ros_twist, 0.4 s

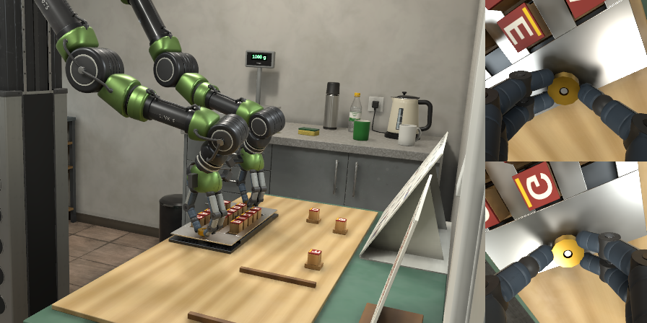R 561 -138 52, 4 -1 -100, 96 -27 4, 21, tips 0 -19 145, 12 17 146, -12 19 146. L 560 143 52, 3 -3 -100, -82 57 -4, 20, tips 0 19 145, 12 -19 146, -12 -18 146. Base. Camera 1074 -1175 442, -37 91 -19, 92 39 5

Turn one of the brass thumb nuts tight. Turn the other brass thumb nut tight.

right_twist: {linear: {x: 0.004, y: 0.003, z: 0.000}, angular: {x: 0.00, y: 0.01, z: -1.99}}
right_gripper: {position: 0.006}
right_thumb: {thumb_x: 0.000, thumb_y: 0.000, thumb_z: 0.000}
right_index: {index_x: 0.000, index_y: 0.000, index_z: 0.000}
right_middle: {middle_x: 0.000, middle_y: 0.000, middle_z: 0.000}
left_twist: {linear: {x: 0.005, y: 0.003, z: 0.000}, angular: {x: 0.01, y: 0.01, z: -2.00}}
left_gripper: {position: 0.005}
left_thumb: {thumb_x: 0.000, thumb_y: 0.000, thumb_z: 0.000}
left_index: {index_x: 0.000, index_y: 0.000, index_z: 0.000}
left_middle: {middle_x: 0.000, middle_y: 0.000, middle_z: 0.000}
cmd_vel: {linear: {x: 0.000, y: 0.000}, angular: {z: 0.000}}
